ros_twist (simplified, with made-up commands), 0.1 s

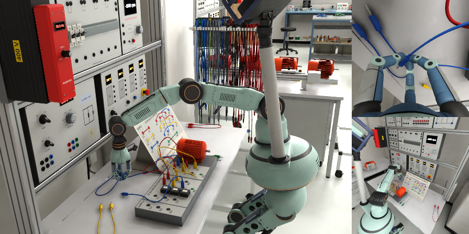R 554 353 52, 0 0 -100, -60 80 0, 6, tips 0 -21 146, 5 1 147, -6 2 147. Base. Camera -184 1589 881, 33 -87 -36, -94 -34 -3

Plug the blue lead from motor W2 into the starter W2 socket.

twist: {linear: {x: 0.000, y: -0.007, z: 0.056}, angular: {x: -0.07, y: -0.05, z: 0.09}}
gripper: {position: 0.004}
thumb: {thumb_x: 0.000, thumb_y: 0.000, thumb_z: 0.000}
index: {index_x: -0.020, index_y: -0.015, index_z: -0.014}
middle: {middle_x: 0.020, middle_y: -0.010, middle_z: -0.014}
cmd_vel: {linear: {x: 0.000, y: 0.000}, angular: {z: 0.00}}
